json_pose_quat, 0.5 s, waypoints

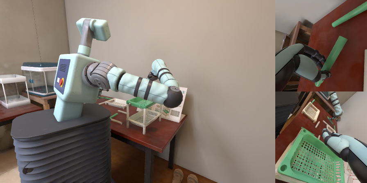R 440 -159 889, 0 -1 -100, 0 100 -1, 27, tips 48 83 63, 25 118 84, 3 128 87. L 443 619 668, -24 9 -97, -32 -95 0, 13, tips 12 -24 105, 21 -50 105, 5 -48 105. Base. Camera -164 -785 1109, 63 74 -24, 76 -64 2
{"right": {"position": [0.440, -0.159, 0.889], "rotation": [0.001, 0.001, 1.000, -0.003], "gripper": 0.027, "thumb": [0.048, 0.083, 0.063], "index": [0.025, 0.118, 0.084], "middle": [0.003, 0.128, 0.087]}, "left": {"position": [0.443, 0.619, 0.668], "rotation": [0.023, -0.978, 0.162, 0.128], "gripper": 0.013, "thumb": [0.012, -0.024, 0.105], "index": [0.021, -0.050, 0.105], "middle": [0.005, -0.048, 0.105]}, "base": [0.000, 0.000, 0.000]}

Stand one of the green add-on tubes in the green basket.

{"right": {"rotation": [0.002, 0.001, 1.000, -0.002], "gripper": 0.026, "thumb": [0.046, 0.087, 0.063], "index": [0.023, 0.120, 0.081], "middle": [0.004, 0.130, 0.085]}, "left": {"position": [0.453, 0.585, 0.682], "rotation": [-0.009, -0.978, 0.183, 0.097], "gripper": 0.000, "thumb": [0.014, -0.036, 0.102], "index": [0.019, -0.044, 0.103], "middle": [0.005, -0.042, 0.102]}}
